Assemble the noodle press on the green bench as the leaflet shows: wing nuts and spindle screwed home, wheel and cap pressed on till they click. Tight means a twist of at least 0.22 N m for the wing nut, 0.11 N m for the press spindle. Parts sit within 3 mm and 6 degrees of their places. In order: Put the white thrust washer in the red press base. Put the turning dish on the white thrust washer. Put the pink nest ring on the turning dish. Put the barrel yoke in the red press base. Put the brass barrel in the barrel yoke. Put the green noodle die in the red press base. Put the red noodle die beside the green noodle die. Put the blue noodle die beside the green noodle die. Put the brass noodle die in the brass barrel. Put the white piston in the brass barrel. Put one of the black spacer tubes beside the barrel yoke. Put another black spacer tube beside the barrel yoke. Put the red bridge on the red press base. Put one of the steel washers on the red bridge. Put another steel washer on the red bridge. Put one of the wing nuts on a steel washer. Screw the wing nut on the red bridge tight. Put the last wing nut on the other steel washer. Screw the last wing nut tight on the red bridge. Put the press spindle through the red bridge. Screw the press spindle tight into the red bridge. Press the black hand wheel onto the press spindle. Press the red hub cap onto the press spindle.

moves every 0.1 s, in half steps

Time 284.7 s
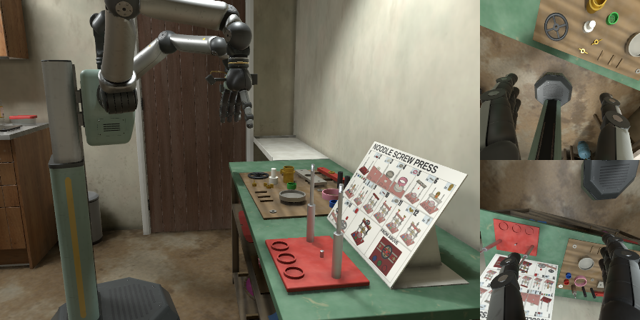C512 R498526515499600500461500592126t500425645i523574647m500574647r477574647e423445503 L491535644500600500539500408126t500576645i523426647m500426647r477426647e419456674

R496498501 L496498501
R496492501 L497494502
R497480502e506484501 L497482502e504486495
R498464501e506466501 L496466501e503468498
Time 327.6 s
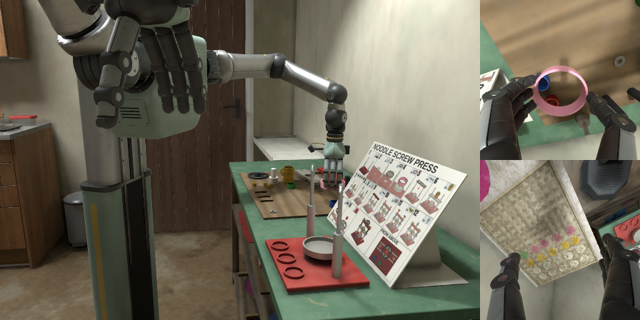C512 R474504352499600500534500594126t500425645i523574647m500574647r477574647e412423395 L586589572501600500529500596084t500552645i523455647m500450646r477455647e536485616

L465440401
L466444398
L467450400498502501500e532468446
L467450397498504501500e534454435
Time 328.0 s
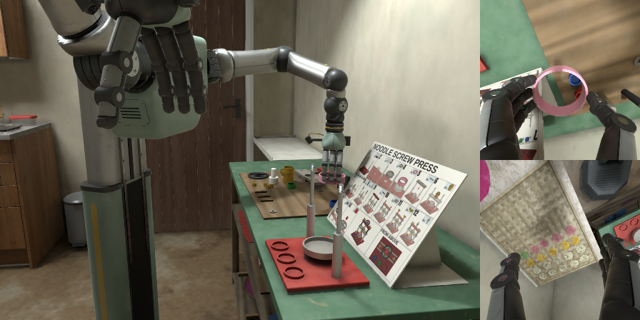C512 R474504352499600500534500594126t500425645i523574647m500574647r477574647e412423395 L578575547500600500530500596084t500552645i523455647m500450646r477455647e541479607

L469454393500506500500e535462426
L473462390500506500500e534462412
L480472387500508500500e532466403
L487482387500510500500e529478396
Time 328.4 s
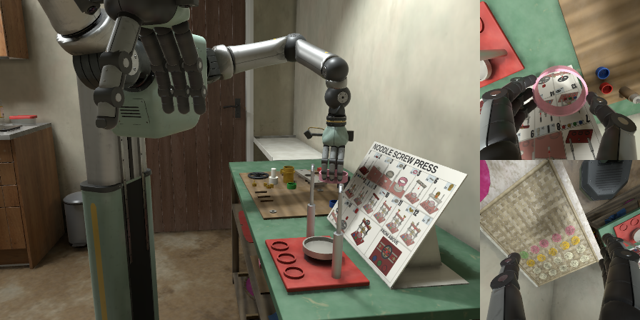C512 R474504352499600501534500594126t500425645i523574647m500574647r477574647e412423394 L574568525501600501534499594084t500552645i523455647m500450646r477455647e548470589

L492492383498514501500e525494391
L491498382498516501500e520502390
L481496384498520501500e511500392
L473492388499522498500e502496393
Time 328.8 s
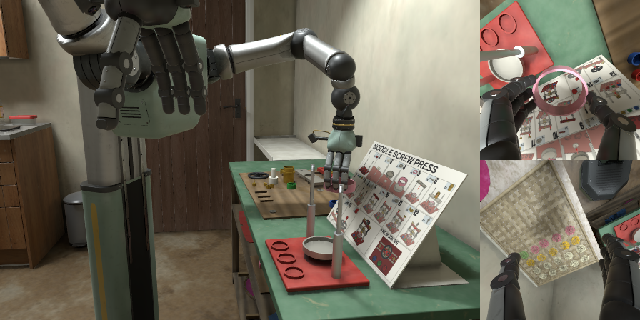C512 R474504352499600501534500594126t500425645i523574647m500574647r477574647e411423394 L570567495499600500547500588084t500552645i523455647m500450646r477455647e552469565

L464492389499522498500
L458502394499524498500
L453524400498524501500
L451546414498522501500
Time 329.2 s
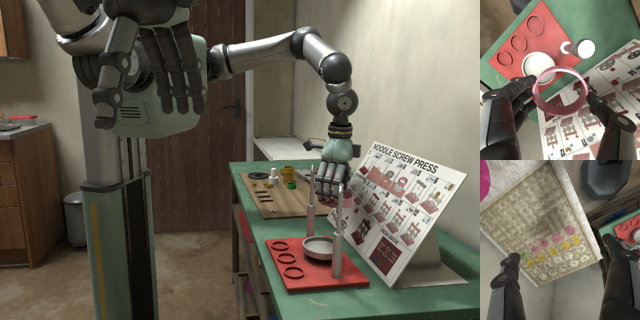C512 R474504352499600501534500594126t500425645i523574647m500574647r477574647e411423395 L560570472499600500562500578084t500552645i523455647m500450646r477455647e551470543

L455560436499518498500
L460570460499512498500e488542444
L470564480497506500500e492534466
L478552491e494534479
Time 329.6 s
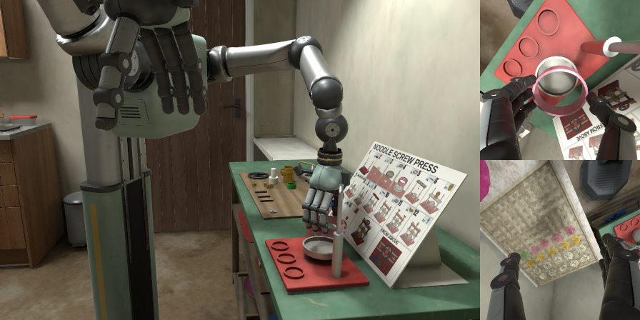C512 R474504352499600501534500594126t500425645i523574647m500574647r477574647e411423395 L553585463500600500568500573084t500552645i523455647m500450646r477455647e548479530

L486536498
L490524500500500500500
hold
L497502502
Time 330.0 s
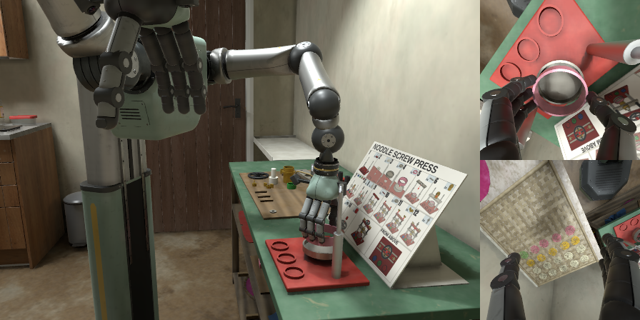C512 R474504352499600501534500594126t500425645i523574647m500574647r477574647e412423395 L551589463500600500568500573084t500552645i523455647m500450646r477455647e548483529

hold
hold
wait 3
L499498506
hold
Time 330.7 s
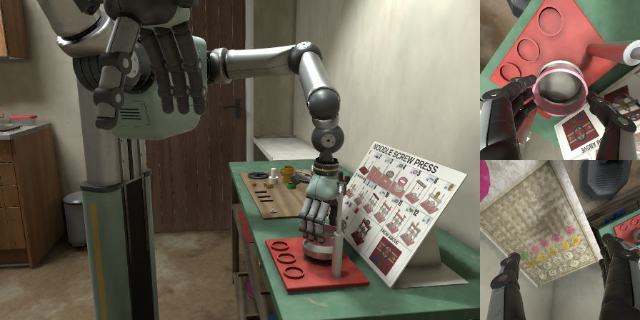C512 R474504352499600501534500594126t500425645i523574647m500574647r477574647e412423395 L551589463500600500568500573084t500552645i523455647m500450646r477455647e548483529

hold
hold
hold
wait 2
L498508501
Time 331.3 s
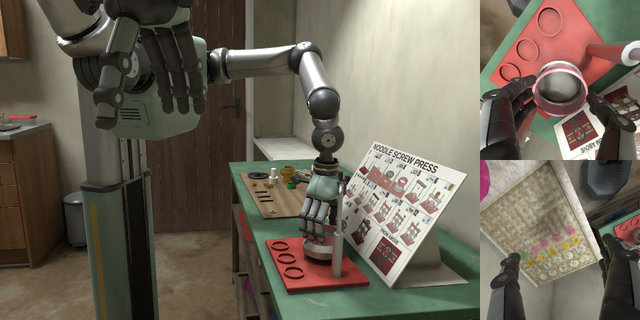C512 R474504352499600501534500594126t500425645i523574647m500574647r477574647e412423395 L551589463500600500568500573084t500552645i523455647m500450646r477455647e548483529

L499518498499500498500
L499520498
L498516501
L500514503
